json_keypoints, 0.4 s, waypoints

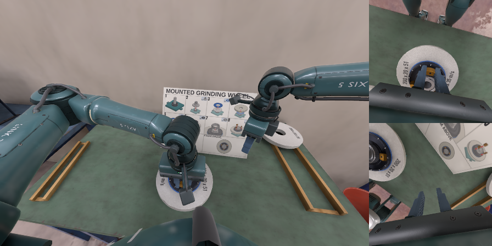R 414 -162 189, 0 -1 -100, 86 -51 1, 30. L 296 37 122, 1 0 -100, 0 100 0, 20. Base. Camera 115 10 504, 78 9 -62, 12 -99 0
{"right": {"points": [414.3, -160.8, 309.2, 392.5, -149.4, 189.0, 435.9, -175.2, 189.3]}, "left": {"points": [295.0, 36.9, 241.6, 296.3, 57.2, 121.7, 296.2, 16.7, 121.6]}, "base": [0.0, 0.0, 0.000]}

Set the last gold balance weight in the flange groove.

{"right": {"points": [414.2, -160.8, 309.7, 392.5, -149.4, 189.5, 435.9, -175.2, 189.9]}, "left": {"points": [295.9, 37.5, 237.4, 297.1, 52.9, 117.4, 297.3, 22.2, 117.4]}, "base": [-0.2, 0.2, 0.001]}
